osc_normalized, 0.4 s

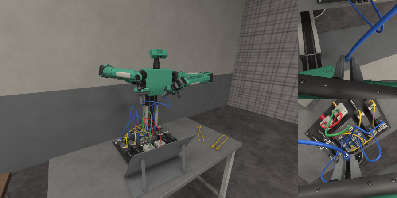R 576 -310 374, -9 10 -99, -24 -97 -7, 12. L 443 -75 374, -59 -47 -66, 20 -88 44, 13. Base. Camera 1552 -594 706, -91 31 -29, 32 95 1

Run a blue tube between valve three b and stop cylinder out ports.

[0.003, -0.005, -0.003, 0.000, 0.000, 0.000, 1.00, 0.003, -0.005, -0.001, 0.000, 0.000, 0.000, 1.00, -0.029, 0.059, 0.000]
